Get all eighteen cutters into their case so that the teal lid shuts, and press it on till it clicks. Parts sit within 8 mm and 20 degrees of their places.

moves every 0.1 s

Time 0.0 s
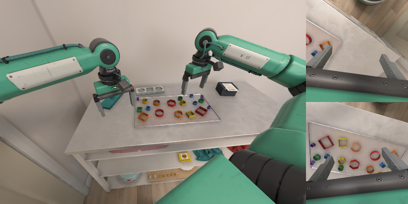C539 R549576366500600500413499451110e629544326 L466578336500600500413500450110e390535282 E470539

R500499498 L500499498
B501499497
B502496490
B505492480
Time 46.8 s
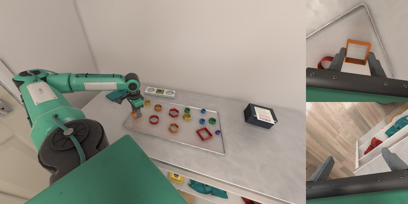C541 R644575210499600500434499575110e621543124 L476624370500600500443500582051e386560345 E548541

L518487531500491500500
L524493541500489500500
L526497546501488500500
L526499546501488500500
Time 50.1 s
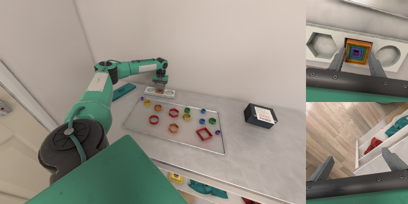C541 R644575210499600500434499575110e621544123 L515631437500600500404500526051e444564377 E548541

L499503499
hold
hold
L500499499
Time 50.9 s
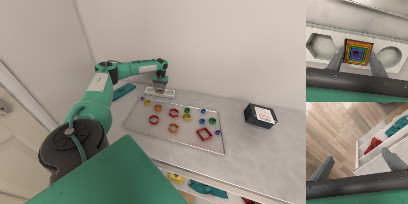C541 R644575210499600500434499575110e621544123 L515632437500600500404500526056e444564377 E548541

L500483498
L507481486500498500500
L515483472500496500516
L522489460500494500500e498494500
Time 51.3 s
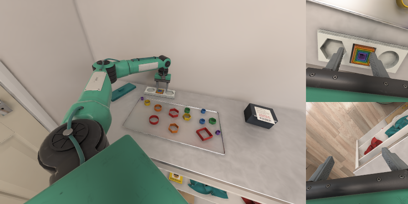C541 R644575210499600500434499575110e621544123 L520624429500600500403500522070e442562377 E548541

L526495454500493500500e501496500
L527498451500492500500e504498501
L527499451500492500500
L527499451500492500500
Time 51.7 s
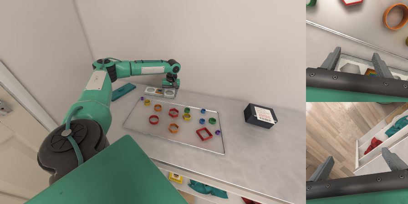C541 R644575210499600500434499575110e621544123 L532624408500600501401500510072e443561377 E548541

L527499451499493500500
L526499451499493500500e518499503
L526500452500492500500e521497503
L527499451500492499500
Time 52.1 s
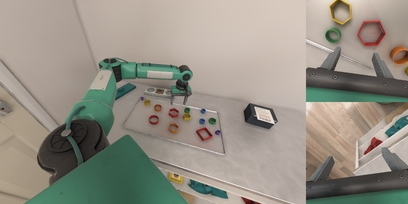C541 R644575210499600500434499575110e621544123 L543624386500600501400500499072e449561379 E548541

L527499451499492499500
L527499452499492500500
L527499452500493500500
L526499451500493500500e534498500
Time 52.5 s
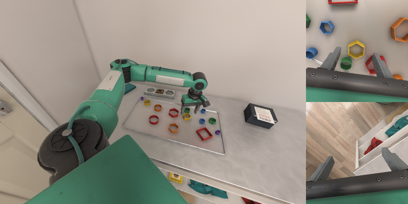C541 R644575210499600500434499575110e621544123 L556624365500600500401500487072e462562379 E548541

L526499452500492500500
L526500454500492500500
L524501456500493499500
L519503464500493499500
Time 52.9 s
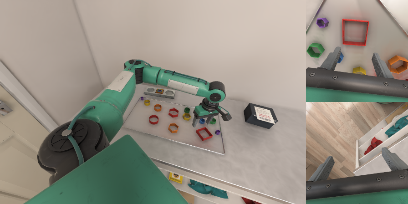C541 R644575210499600500434499575110e621544123 L567624345500600501403500476072e478562378 E548541

L514505472499492500500
L508507483499494500500
L503508493500496499500e508501498
L500505499e503501499
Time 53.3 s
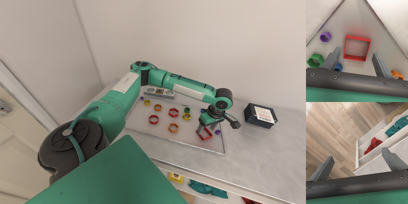C541 R644575210499600500434499575110e621543123 L570627338500600500405500468072e485563376 E548541

Le500501500
hold
hold
L499499500
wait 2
L498500500
hold
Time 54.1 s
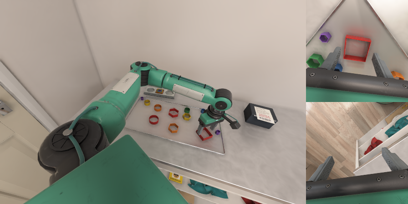C541 R644575210499600500434499575110e621544123 L570628339500600500405500468072e485564376 E548541

hold
hold
L499502501
L499506501500499500500
L499509501
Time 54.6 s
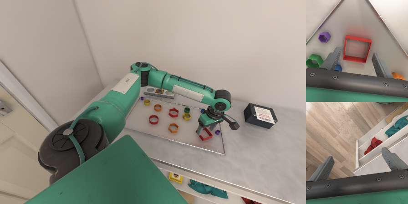C541 R644575210499600500434499575110e621544123 L570630339500600500406500467072e485564376 E548541

L499509500
L499507500
L499504500
hold
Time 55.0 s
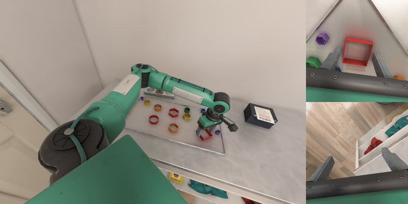C541 R644575210499600500434499575110e621544123 L570633339500600500406500467072e485566376 E548541

L499500500
L499499500500500500483
hold
hold
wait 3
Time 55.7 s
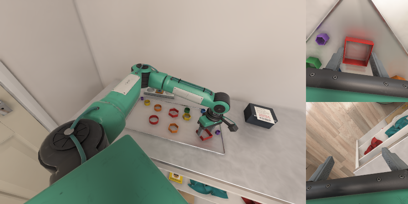C541 R644575210499600500434499575110e621544123 L570633339500600500406500467059e485566376 E548541

L499488500
L498477501
L494475508500502500500
L489480518500504500500
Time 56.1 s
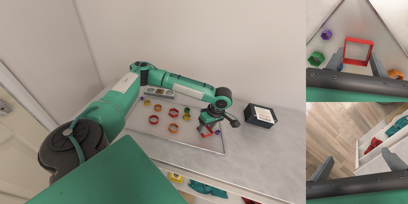C541 R644575210499600500434499575110e620544123 L569625340500600500405500468059e483563377 E548541

L481487531500506500500e475491505
L475493540500507500500e465493506
L473497544500507500500e464497505
L473499545500507500500
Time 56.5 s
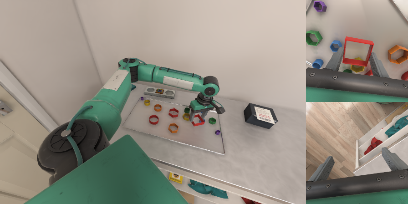C541 R644575210499600500434499575110e621544123 L560622356500600500403500478059e470560379 E548541

L473499545500507500500
L473499545500507500500
L473500545500507500500
L474500545500507500500e477497499
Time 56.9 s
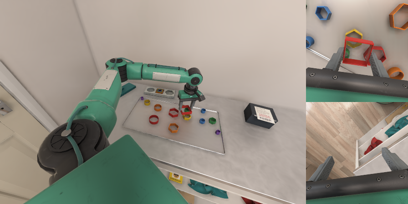C541 R644574210499600500434499575110e621543123 L549621376500600499401500489059e455561379 E548541

L474499545500507500500
L473498545501507500500
L473500544501507500500
L474500544500507500500
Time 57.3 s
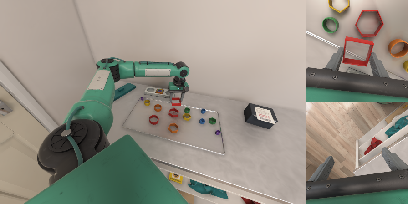C541 R644575210499600500434499575110e621544123 L538622397500600500400500499059e446561378 E548541

L474499544500507500500
L473499544501507500500e492498499
L473499544501507500500e496496500
L474499544500507500500
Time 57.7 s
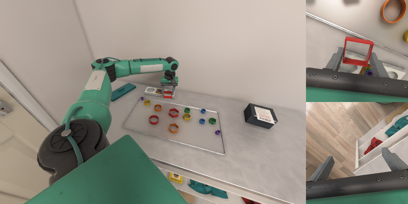C541 R644575210499600500434499575110e621544123 L526622417500600500401500510059e442560377 E548541

L476500542500507500500
L478501538501507500500
L481503530501507500500
L486504522501507500500
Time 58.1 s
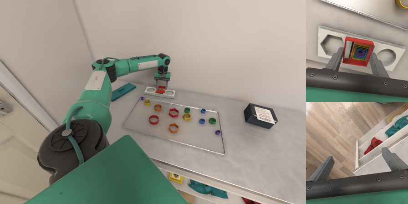C541 R644575210499600500434499575110e621544123 L517623433501600499402501521059e442561377 E548541

L492505513501505500500
L497506505501503500500
hold
L499500499
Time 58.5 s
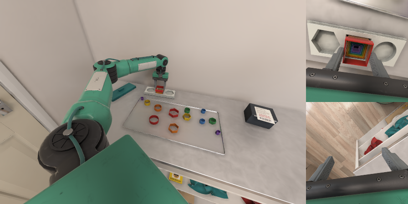C541 R644575210499600500434499575110e621544123 L515625437500600500403500526059e443562377 E548541

hold
hold
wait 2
L501499499
hold
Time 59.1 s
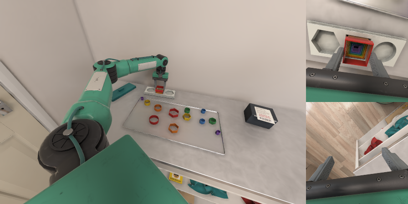C541 R644575210499600500434499575110e621544123 L515625437501600500403500526059e443563377 E548541

L500498499
hold
hold
hold
L500500499
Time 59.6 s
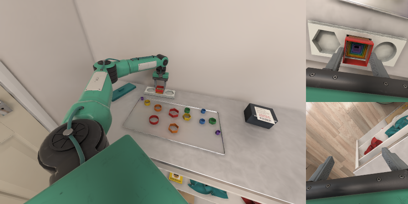C541 R644575210499600500434499575110e621544123 L515625437501600500403500526059e443562377 E548541

L500502499500501500500
L499504499
L499505500
L499505500
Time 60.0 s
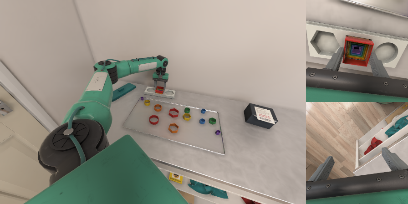C541 R644575210499600500434499575110e621544123 L515627437500600500404500527059e443563377 E548541

L500505499
L500504499500499500500
L499504499
L499504499
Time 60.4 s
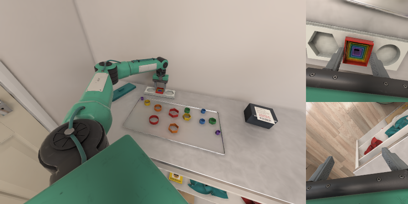C541 R644575210499600500434499575110e621544123 L515630437500600500403500526059e443564377 E548541

L499504499
L500504499
L500504499
L499502499
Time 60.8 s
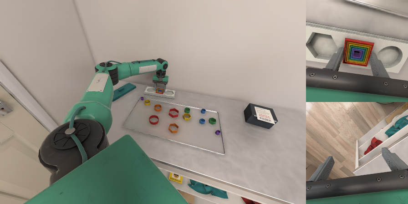C541 R644575210499600500434499575110e621544123 L515632437500600500403500526059e444565377 E548541

hold
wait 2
L499500500
L499500500500500500510
L500500500500500500505
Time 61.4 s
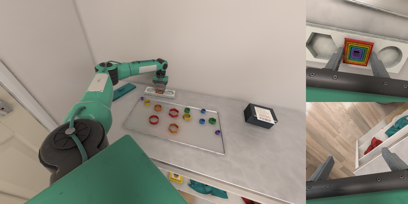C541 R644575210499600500434499575110e621544123 L515632437501600500403500526069e444565378 E548541

L500499500e504496501
L499491500
L498483499
L491481493
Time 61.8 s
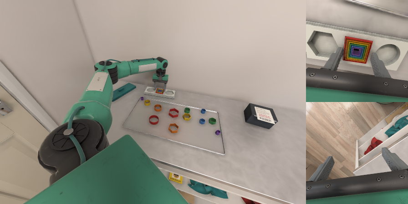C541 R644575210499600500434499575110e621544123 L515629437501600500404501526064e443563377 E548541

L481484487500500500468
L469489481
L462494476
L459498473
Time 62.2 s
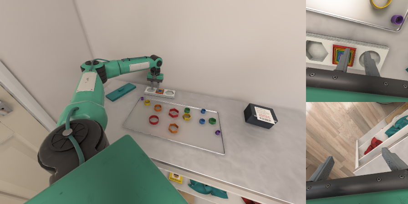C541 R644575210499600500434499575110e621544123 L503624430500600500404500526032e428562373 E548541

L459499473
L462500476
L467502479
L474505483
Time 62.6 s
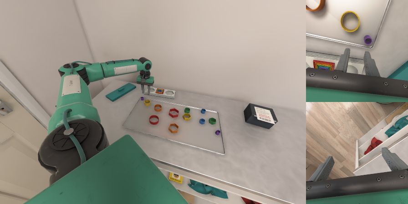C541 R644575210499600500434499575110e621544123 L487625419501600500404500526032e410561365 E548541

L480506487
L488506492
L495506496
L499504498
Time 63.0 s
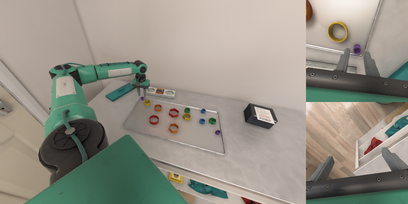C541 R644575210499600500434499575110e621543123 L481628416501600500404500526032e405561362 E548541

hold
hold
hold
L500502501
L500506501
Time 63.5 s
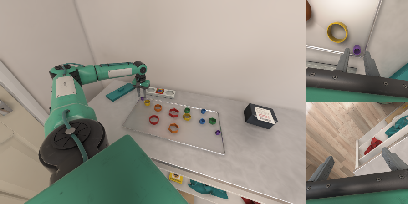C541 R644575210499600500434499575110e621544123 L481629416500600500403500526032e405562362 E548541

L499508500
L499509500
L500507499
L500504499
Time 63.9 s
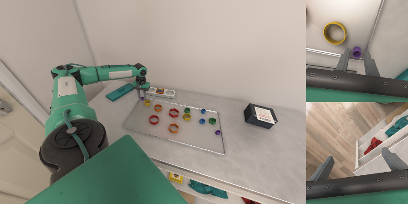C541 R644575210499600500434499575110e621544123 L481633416500600500404500526032e406562362 E548541

hold
hold
L499499499500500500483
hold
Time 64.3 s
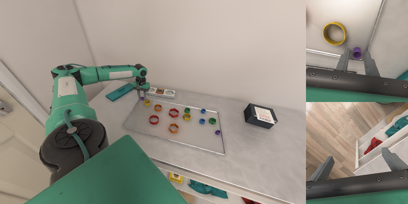C541 R644575210499600500434499575110e621544123 L481633416500600500404500526024e406562362 E548541

hold
hold
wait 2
L500487499
L501476501
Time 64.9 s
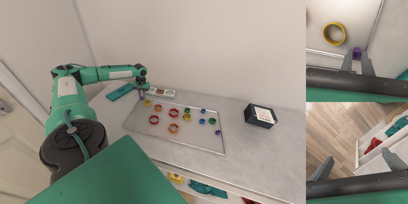C541 R644575210499600500434499575110e621544123 L481631416500600500404500526019e406562362 E548541

L504476506
L509481514
L517488527e527497517
L523493537e538497522
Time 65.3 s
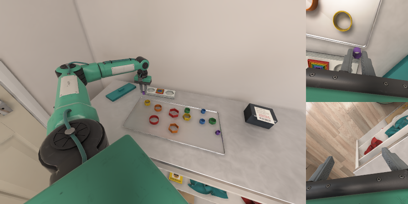C541 R644575210499600500434499575110e621544123 L485624423501600499404501526019e412562366 E548541

L524497539e541500521
L522500535e540500519
L517502528e535501514
L512504521
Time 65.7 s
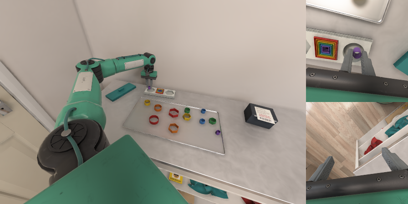C541 R644575210499600500434499575110e621543123 L495623438500600499404500526019e428561373 E548541

L507506512
L502507505
L500504501
hold
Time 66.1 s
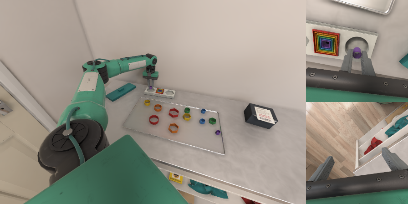C541 R644575210499600500434499575110e621544123 L497626442500600500404500526019e432562375 E548541

hold
hold
L499501499
L499503499
L499504499
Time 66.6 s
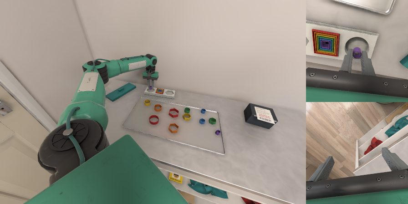C541 R644575210499600500434499575110e621544123 L497627442500600500404500526019e432562375 E548541

L500504499
L500505499
L499505499
L499504499
